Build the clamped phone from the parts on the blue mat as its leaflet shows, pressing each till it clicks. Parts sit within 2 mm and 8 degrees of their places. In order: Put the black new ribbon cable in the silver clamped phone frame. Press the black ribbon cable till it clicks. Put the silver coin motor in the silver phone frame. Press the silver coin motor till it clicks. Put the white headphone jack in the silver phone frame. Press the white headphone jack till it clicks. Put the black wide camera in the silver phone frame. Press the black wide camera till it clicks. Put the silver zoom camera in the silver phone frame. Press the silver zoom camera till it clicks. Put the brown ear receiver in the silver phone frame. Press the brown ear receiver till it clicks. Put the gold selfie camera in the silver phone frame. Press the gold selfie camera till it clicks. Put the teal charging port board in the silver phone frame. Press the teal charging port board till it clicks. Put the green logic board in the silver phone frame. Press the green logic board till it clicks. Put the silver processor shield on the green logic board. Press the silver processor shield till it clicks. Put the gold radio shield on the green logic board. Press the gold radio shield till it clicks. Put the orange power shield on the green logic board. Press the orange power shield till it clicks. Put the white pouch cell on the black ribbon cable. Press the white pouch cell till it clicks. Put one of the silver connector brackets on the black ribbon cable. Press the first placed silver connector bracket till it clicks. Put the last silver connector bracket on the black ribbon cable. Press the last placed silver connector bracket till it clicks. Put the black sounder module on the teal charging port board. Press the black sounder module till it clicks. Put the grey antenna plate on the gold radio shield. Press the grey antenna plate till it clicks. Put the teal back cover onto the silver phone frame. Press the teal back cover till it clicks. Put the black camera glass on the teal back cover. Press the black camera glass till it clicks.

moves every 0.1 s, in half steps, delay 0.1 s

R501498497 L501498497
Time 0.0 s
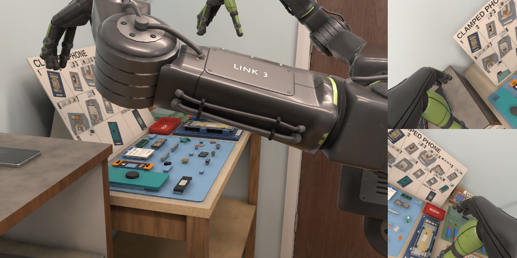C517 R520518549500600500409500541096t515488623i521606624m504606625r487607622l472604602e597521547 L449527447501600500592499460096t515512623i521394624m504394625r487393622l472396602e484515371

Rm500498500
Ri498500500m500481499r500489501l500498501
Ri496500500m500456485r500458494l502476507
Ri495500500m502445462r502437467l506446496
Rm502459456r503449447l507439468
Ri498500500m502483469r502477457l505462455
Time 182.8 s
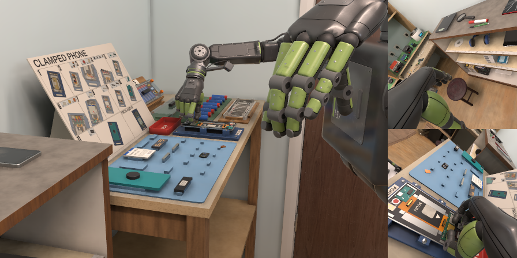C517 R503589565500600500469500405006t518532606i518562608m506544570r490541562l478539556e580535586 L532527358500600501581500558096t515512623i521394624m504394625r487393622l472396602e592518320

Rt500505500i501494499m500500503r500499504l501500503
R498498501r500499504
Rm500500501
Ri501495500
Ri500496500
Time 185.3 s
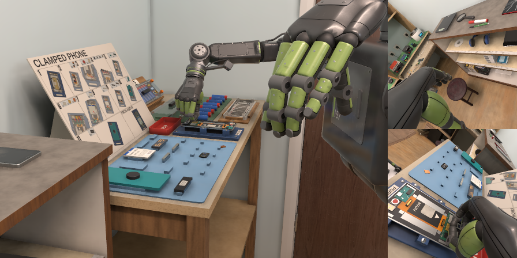C517 R502588565500600500469500405000t517540606i520550607m507544565r490540558l479540552e580535586 L532527358500600501581500558096t515512623i521394624m504394625r487393622l472396602e591518320

Rt501508496r499501499l500501499
Rm500501499r499501499l500501499
R499490498t501506497i498496497r500501500l500501500
R502474495500498500500t501500499i497501499m500499504r500500502l500499501
R509466476500488500500t500493501i495511501m500500506r500499505l500499504
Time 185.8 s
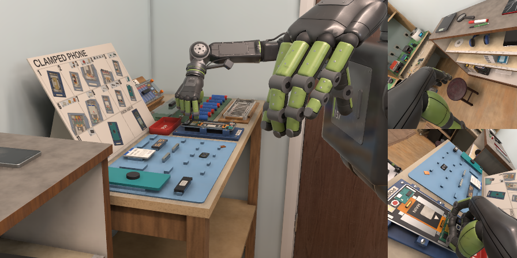C517 R502587565500600500469500405000t517541606i523549607m507545563r490542557l478542551e580535586 L532527358500600500581500558096t515512623i521394624m504394625r487393622l472396602e592518320

R522470449500476500500t500490502i496513501m500498508r500499508l501498505
R531480424500464500500t500492501m499499507r500499507
R539492407500450500500t500496500m499500505l500500502
R542498399499440498500t500500499i499500500r500500502l500500502e471488493
R542498399499438498500i500499500e461482491
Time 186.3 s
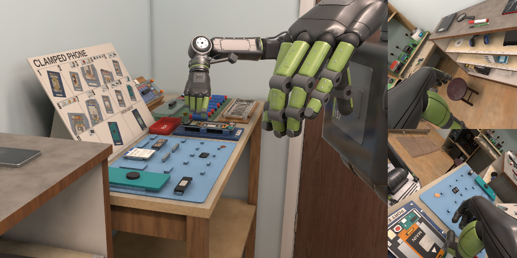C517 R510582547499600500501500400007t517531607i518563608m506543573r490540565l478540557e579534585 L533527358500600500581500558096t515512623i521394624m504394625r487393622l472396602e592518320

R538502406499444498500i500499500l500500502
R536510417499454498500
R529522435499468498500l500500501
R518534460498480501500
R508538479498490501500l501499501
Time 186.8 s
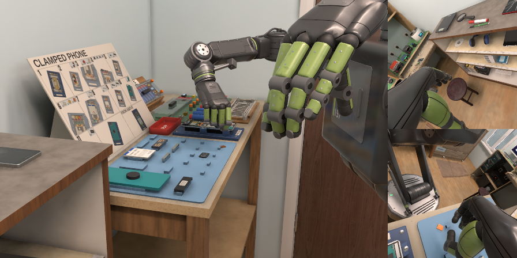C517 R519585525500600501543500410006t517532606i518562608m506544574r490540566l478540559e568531583 L532527358500600501581500558096t515512623i521394624m504394625r487393622l472396602e592518320

R503532492
R501520497
R500508500
hold
hold
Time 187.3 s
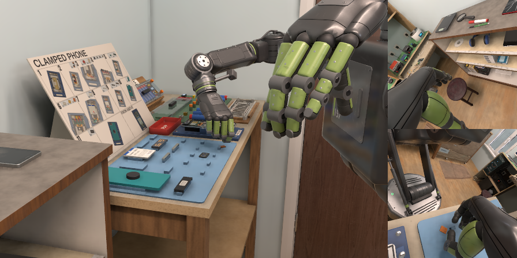C517 R520591523500600500545500411006t517532606i518562608m506544574r490540566l479539560e567533582 L532527358500600501581500558096t515512623i521394624m504394625r487393622l472396602e592518320

hold
hold
hold
R498498501
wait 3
R504508505
R509516507
R509518507
R507516506
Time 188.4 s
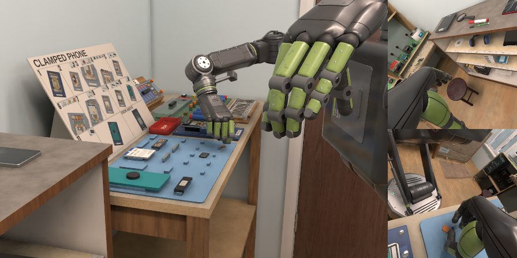C517 R521593524500600500545500411006t517532606i518562608m506544574r490540566l479539560e567533583 L532527358500600501581500558096t515512623i521394624m504394625r487393622l472396602e592518320

R503514503
R500508500
R499504498
hold
hold
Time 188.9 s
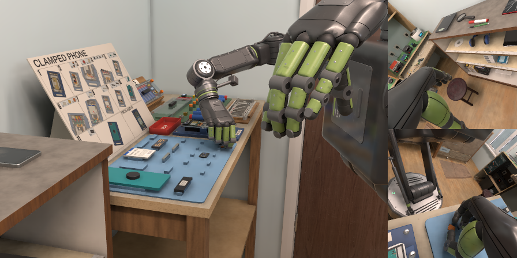C517 R521596525500600500545500411006t517532606i518562608m506544574r490540566l479539560e568534583 L532527358500600501581500558096t515512623i521394624m504394625r487393622l472396602e592518320

hold
Rt500504500i500495500
R501500502
Rt500504500i500495500
Ri501494499
Rt500498500i500498499
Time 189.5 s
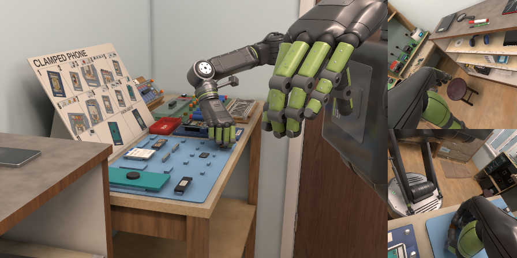C517 R522596525500600500545500411001t517535607i518559609m506544574r490540566l479539560e568534583 L532527358500600501581500558096t515512623i521394624m504394625r487393622l472396602e592518320

Rt501501498i501496498m500500498r500500498l500500498
Rt501502497m500500497r500500497
Rt501505497i501496498m500500497l501500497
Rt500505498m500500497r500500497
Rm500500497r500500497l501500497
